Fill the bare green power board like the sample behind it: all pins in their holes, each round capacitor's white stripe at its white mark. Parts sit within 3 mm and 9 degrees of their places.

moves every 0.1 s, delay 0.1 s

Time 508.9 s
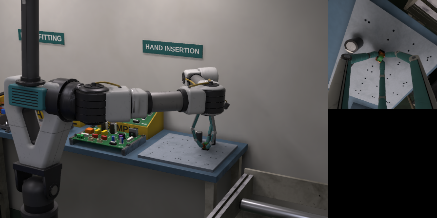C518 R543694734499600500454499411020t500481700i513508700m487508700e535617642

Rm506497499
Rt500508498i492495497m507496497
Rt500519493i479487491m518489491
Rt500528489i469482484m528482484
Rt500529488i474482486m527479484
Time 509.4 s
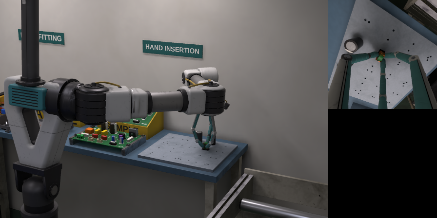C518 R543694734499600500454499411009t500483699i506506697m495506698e535617642

Ri478482487m524479485
Rt500526489m523478485
R499497499i479481487
R499491499m523477485
R498483500
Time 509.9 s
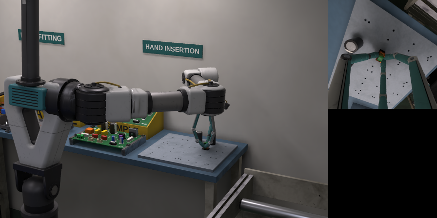C518 R543694734499600500454499411007t500483698i505505697m496505697e535617642

R494468501i479481488m521477486
R486457503
R467454507e497481508
R447458512i481481489m521476486e494482515
R430471516e491487521
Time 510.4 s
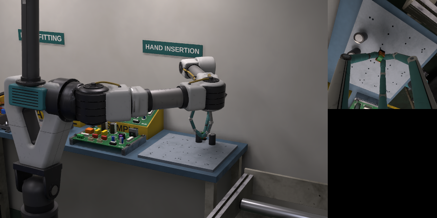C518 R536680736500600500454500411007t500483698i504504697m496504697e534611643

R420484519e489494525
R416493519t500529489i482481489m519476486e486499531
R415497520e483500535
R414498520500499500500e480500537
R413498520e477500539
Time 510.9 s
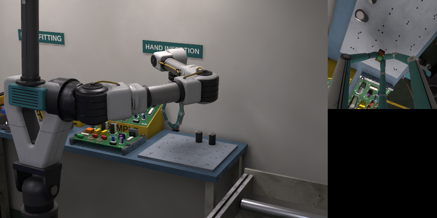C518 R508677743500600500454500411007t500482699i505504697m496504697e530609652

R413499520i483481490m518475487e474501541
R414499520e470501543
R414499520e467501543
R414499520i485481490m517474487e462500545
R413499520e459500544
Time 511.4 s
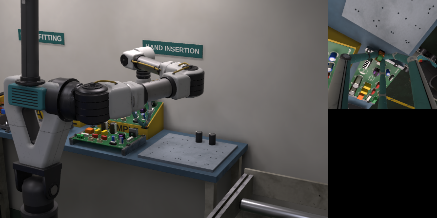C518 R472677751500600500455500411007t500482699i505504697m496504698e517609672

R416501520e455501544
R425511517e458507537
R439522514i486481491m516474487e464513529
R459528508
R478526505
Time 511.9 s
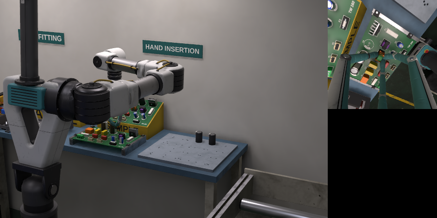C518 R446681758500600499455500411007t500482699i505504697m496503697e503610685

R491518501
R497509500i487481491m515474488
hold
hold
Rt500530488i488480491
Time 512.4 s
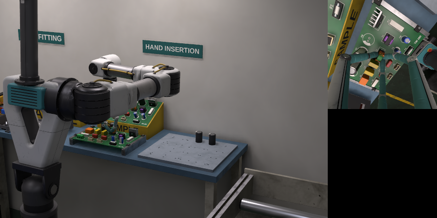C518 R443687759500600500455500411007t500482699i505503697m496503698e500614687

hold
R499499499
R499501499t500529489i474485485m527484484
R499502499499499500500
R499503499
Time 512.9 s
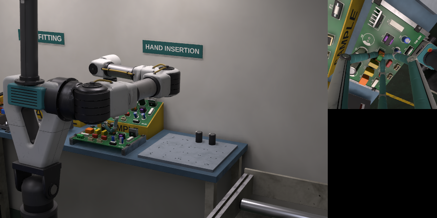C518 R443687759500600500455500411007t500482698i505504697m496504697e500614687

R499503499
R499504499t500527490i475482485m526481484
R499505499
R499505499
R499505500
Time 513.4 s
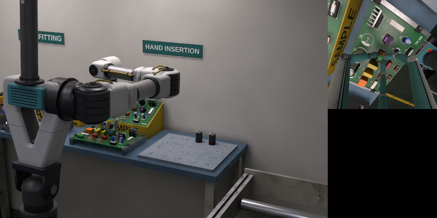C518 R443689758500600499455499411007t500483698i504504697m497505697e500615687

R499507500
R499509500
R499510499
Ri475484486m525480484
Rm526482484
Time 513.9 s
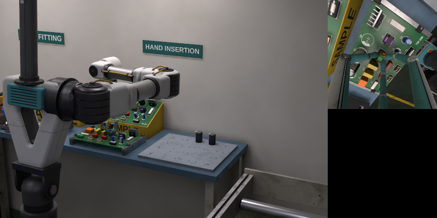C518 R443689758500600500455500411006t500483698i504505696m497505697e500615687

Rt500527490m526482485
R499509499
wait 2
R499507499
R499505499
R499502499
R499500499
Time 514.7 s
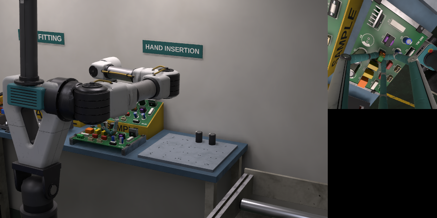C518 R443689759500600500455500411007t500484697i504506696m497506697e500616687

R498498499
R498497499
R498497500499500500500
R499498500498500500500
R499501500
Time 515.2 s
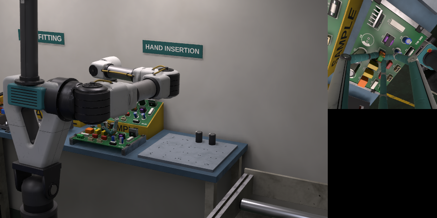C518 R443689759500600499455499411007t500484697i504506696m497506697e500615687

R499504500
R499506500
R499507499
R499508500
R499509499
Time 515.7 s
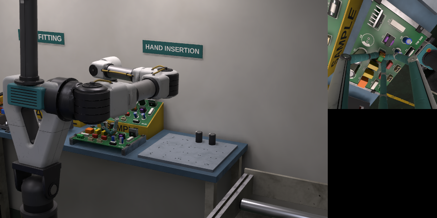C518 R443689759500600498455498411007t500484697i504506696m497506697e499615688

R499511500
R499513499i475482486
R499515499
R499500500500500500500
hold
